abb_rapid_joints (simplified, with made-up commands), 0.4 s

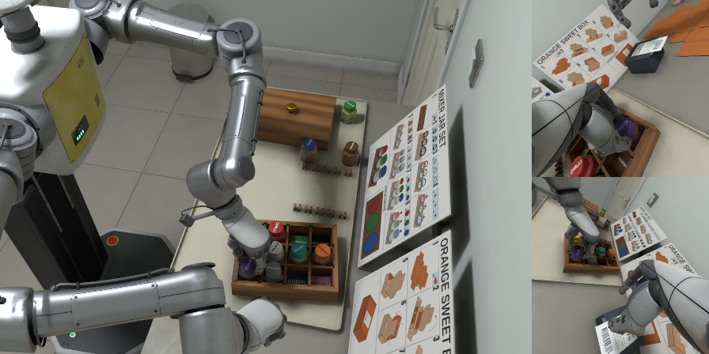R joints 74 90 -75 99 124 -53 -40, 614 -444 194, -1 0 -100, 57 82 -1, 32, tips 13 17 134, 16 84 135, 7 47 80, -11 44 72. L joints 93 11 -84 81 -125 63 -106, 561 -228 85, 2 -2 -100, -90 44 -3, 19, tips 14 -24 134, 17 -70 136, 7 -48 68, -12 -47 60. Torso joints 743. Base. Camera 694 -827 1099, -11 64 -76, 99 16 0
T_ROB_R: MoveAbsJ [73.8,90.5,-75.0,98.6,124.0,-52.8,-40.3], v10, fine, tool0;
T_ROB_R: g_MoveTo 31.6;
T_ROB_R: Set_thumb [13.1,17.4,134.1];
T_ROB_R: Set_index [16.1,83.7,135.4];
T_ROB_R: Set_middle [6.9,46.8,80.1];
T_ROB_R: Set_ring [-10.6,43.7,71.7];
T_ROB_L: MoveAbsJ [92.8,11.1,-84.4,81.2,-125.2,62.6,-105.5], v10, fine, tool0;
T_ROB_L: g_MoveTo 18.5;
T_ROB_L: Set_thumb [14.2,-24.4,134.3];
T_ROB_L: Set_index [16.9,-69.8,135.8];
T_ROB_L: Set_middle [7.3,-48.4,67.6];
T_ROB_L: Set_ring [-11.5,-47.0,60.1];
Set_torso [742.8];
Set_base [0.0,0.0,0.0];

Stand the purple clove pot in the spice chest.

T_ROB_R: g_MoveTo 31.5;
T_ROB_R: Set_thumb [13.3,17.5,134.2];
T_ROB_R: Set_index [16.1,83.8,135.4];
T_ROB_R: Set_middle [7.0,46.9,79.6];
T_ROB_R: Set_ring [-10.6,43.9,71.8];
T_ROB_L: MoveAbsJ [92.0,10.7,-85.0,80.9,-126.2,62.1,-105.1], v30, fine, tool0;
T_ROB_L: g_MoveTo 3.8;
T_ROB_L: Set_thumb [16.2,-43.2,129.2];
T_ROB_L: Set_index [19.1,-52.1,129.8];
T_ROB_L: Set_middle [7.3,-48.5,67.5];
T_ROB_L: Set_ring [-11.6,-47.0,60.1];
Set_base [0.1,0.0,0.0];
